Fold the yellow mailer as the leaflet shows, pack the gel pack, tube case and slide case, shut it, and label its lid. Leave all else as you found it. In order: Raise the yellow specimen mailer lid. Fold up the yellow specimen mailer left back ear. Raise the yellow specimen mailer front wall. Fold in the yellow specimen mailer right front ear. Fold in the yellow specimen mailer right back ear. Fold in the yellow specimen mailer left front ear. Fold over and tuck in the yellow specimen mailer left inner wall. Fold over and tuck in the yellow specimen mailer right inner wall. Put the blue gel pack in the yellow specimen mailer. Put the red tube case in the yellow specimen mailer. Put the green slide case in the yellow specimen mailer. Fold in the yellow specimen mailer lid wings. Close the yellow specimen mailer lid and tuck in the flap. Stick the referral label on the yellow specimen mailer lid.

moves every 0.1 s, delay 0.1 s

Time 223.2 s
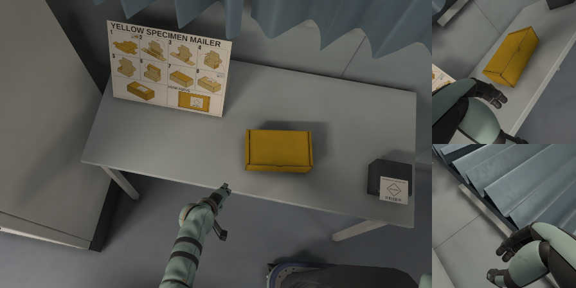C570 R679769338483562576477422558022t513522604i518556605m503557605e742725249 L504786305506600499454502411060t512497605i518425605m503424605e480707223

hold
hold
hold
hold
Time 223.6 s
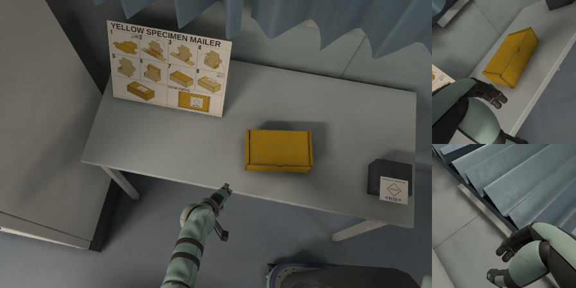C570 R680769338483562576477422558022t513522604i518556605m503557605e742725249 L505785305506600499453502412060t512497605i518425605m503424605e480707223

R494507480501500501500
R489517460502499502500
R488520454502499503500
R488520454502498503500e502515491
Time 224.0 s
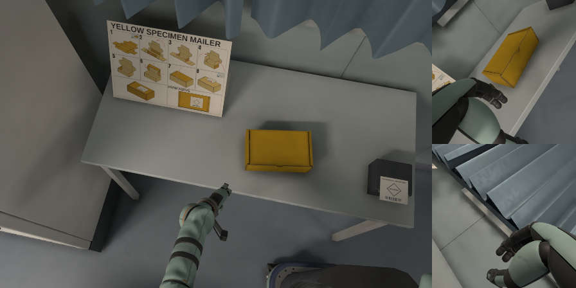C570 R675775325481560577479420557022t513522604i518556605m503557605e744729245 L504785305506600499453502412060t512497605i518425605m503424605e480707223

R488520454502498502500
R487521455502499502500
R487521455502499503500
R487520455502498503500
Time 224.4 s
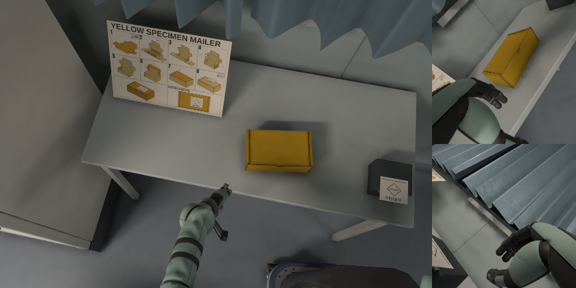C570 R670783308478558579480418554022t513522604i518556605m503557605e744735242 L505785305506600499453502412060t512497605i518425605m503424605e480707223

R487519459502498503500e497526492
R486518467502499502500e495527496
R484515483502499502500e493526501
R482511498
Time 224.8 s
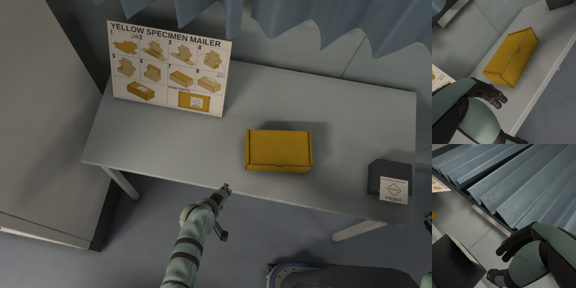C570 R664792292475554580482416551022t513522604i518556605m503557605e743747238 L505785305506600499453502412060t512497605i518425605m503424605e480707223

R481507511501499501500
R482505517
R489502512
hold
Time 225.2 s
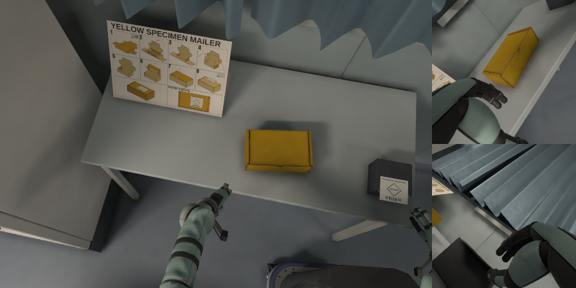C570 R656795298473553581483415550022t513522604i518556605m503557605e738758243 L504785305506600499453502412060t512497605i518425605m503424605e480707223

hold
hold
hold
hold
hold
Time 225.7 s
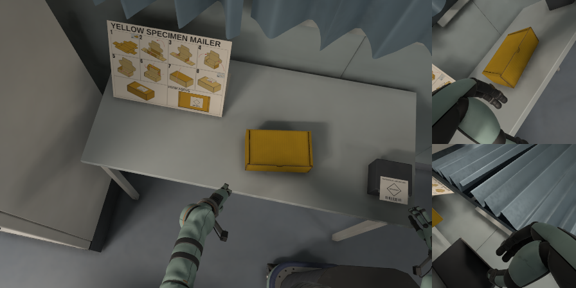C570 R656795298473553580483415550022t513522604i518556605m503557605e738758243 L505785305506600499453502412060t512497605i518425605m503424605e480707223

R501500500
hold
hold
hold
R498501505
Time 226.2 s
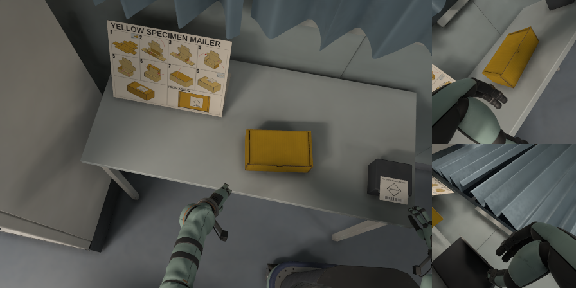C570 R656795298473553580483415550022t513522604i518556605m503557605e738758243 L505785305506600499453502412060t512497605i518425605m503424605e480707223

R496503512500499501500
R495502515t500504499i500497499m500498499
R495501516t500502500i500498500m500498500e495502513
R495500516t500504500i500498500
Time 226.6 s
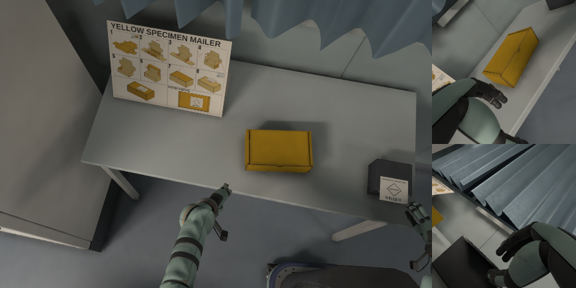C570 R655797302472553580483415550021t513523604i518556605m503556605e736759246 L504785305506600499453502411060t512497605i518425605m503424605e480707223

R496499514t501511497i500494498m500497499
R497499508t500500501i500499500m500499500
Rt500503499i500497499m500498499
Rt499494502i500503502m500501501
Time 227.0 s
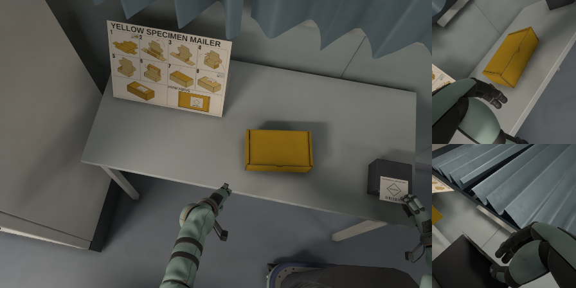C570 R653797309472553580483415550010t513530603i518551604m503553604e734760250 L504785305506600499453502412060t512497605i518425605m503424605e480707223

Rt500499501i500500501m500499501
R501498499t500501500i500501500m500500501
Rt501509498i500495498m500497499
R501498499t500501500i500499500m500499500
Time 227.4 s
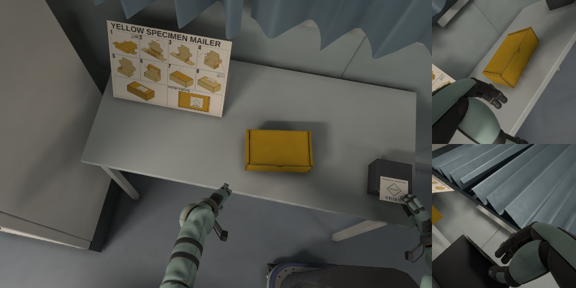C570 R653797309472553580483415550012t513528604i518552605m503553606e734760250 L504785305506600499453502412060t512497605i518425605m503424605e480707223

R501498499t500507498i500495499m500497499
Rt501512495i499492497m500495498
Rt500497501i500501501m501500500
Rt500502500i500499500m500499500
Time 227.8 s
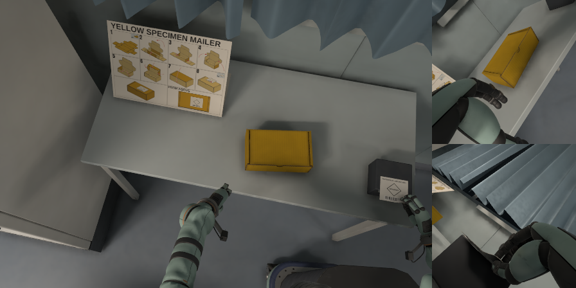C570 R653797309472553580483415550000t513536602i517547603m503549604e734760250 L504785305506600499453502412060t512497605i518425605m503424605e480707223

Rt501506498i500496499m500498500
Rt501510497i500493498m500496499
R500498499t499495502i500503501m500499501
R500497499t499497501i500501500m500501501
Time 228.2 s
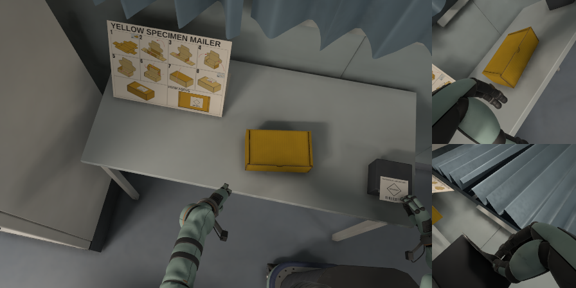C570 R653797309472553580483415550000t513537602i518547604m504547604e734760250 L504785305506600499453502412060t512497605i518425605m503424605e480707223

R501497499t501506497i500495498m500499499
R501496499t502517492i499488495m500495497
R500496499t503521489i499487494m500494496
Rt502519491i499487494m500495498
